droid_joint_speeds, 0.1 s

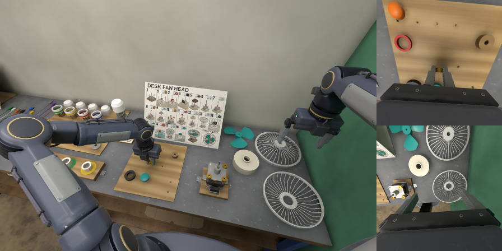R joints -18 17 -20 83 -14 80 1, 465 -280 284, 0 0 -100, -1 -100 0, 110. L joints 46 45 51 108 -66 62 39, 434 273 36, -1 0 -100, -2 -100 0, 17. Torso joints 516. Base. Camera 52 16 712, 69 14 -71, 19 -98 0

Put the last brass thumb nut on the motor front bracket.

[0.00, 0.00, 0.00, 0.01, 0.00, -0.01, 0.00, 0.00, -0.27, 0.28, -0.12, -0.54, 0.36, 0.67, -0.29, 1.00, 0.003, 0.000, 0.000, 0.00]
